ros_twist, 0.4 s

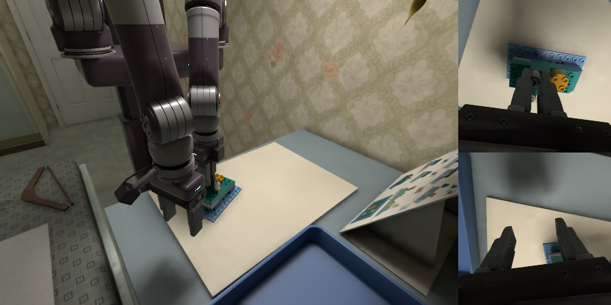R 488 -159 909, 0 0 -100, -93 -37 0, 60. L 374 -28 882, 0 0 -100, -37 93 0, 14. Base. Camera 794 -272 1269, -68 51 -53, 60 80 1

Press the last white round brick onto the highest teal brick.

right_twist: {linear: {x: 0.000, y: 0.000, z: 0.000}, angular: {x: 0.00, y: 0.00, z: 0.00}}
right_gripper: {position: 0.060}
left_twist: {linear: {x: 0.000, y: 0.000, z: 0.000}, angular: {x: 0.00, y: 0.00, z: 0.00}}
left_gripper: {position: 0.054}
cmd_vel: {linear: {x: 0.000, y: 0.000}, angular: {z: 0.000}}
